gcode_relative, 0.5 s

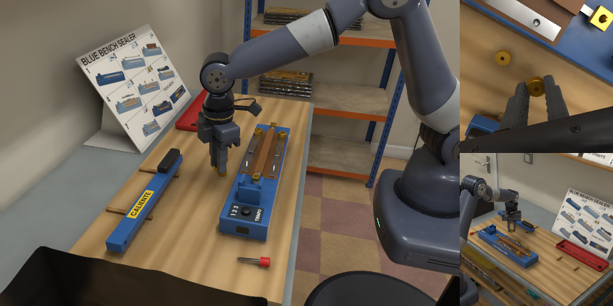R 565 112 942, 0 0 -100, -71 70 0, 21. Base. Camera 381 759 1408, 20 -82 -54, -97 -25 2

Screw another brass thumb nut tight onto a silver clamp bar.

G91 G1 X-46.5 Y-12.3 Z32.7 A0.0 B-0.1 C56.1 S11.7
